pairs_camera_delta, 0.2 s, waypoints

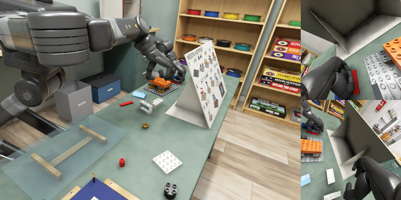R 37 -76 711, -7 87 48, 98 -2 18, 24, tips 17 19 106, 16 74 108, 6 43 74, -10 40 66, -22 39 59. L 163 -105 1063, -8 87 48, -90 -26 34, 0, tips 18 -39 105, 20 -50 106, 6 -44 67, -10 -42 60, -22 -40 54. Base. Camera 1173, 8 -87 -49

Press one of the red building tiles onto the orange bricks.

R: position x=+1 y=+0 z=+1 rotation rx=+0.0 ry=+0.0 rz=+0.0 grip=-1 thumb thumb_x=+0 thumb_y=+0 thumb_z=+0 index index_x=+0 index_y=+0 index_z=+0 middle middle_x=+0 middle_y=+0 middle_z=-1 ring ring_x=+0 ring_y=+0 ring_z=+0 little little_x=+1 little_y=+0 little_z=-1 | L: position x=+16 y=+5 z=+4 rotation rx=+0.3 ry=-0.2 rz=+0.2 thumb thumb_x=+0 thumb_y=-4 thumb_z=-1 index index_x=+0 index_y=+2 index_z=+0 middle middle_x=+0 middle_y=+0 middle_z=-1 ring ring_x=+0 ring_y=-1 ring_z=-2 little little_x=+0 little_y=+0 little_z=-1 | base forward=+0 left=+0 turn_left=+0.0
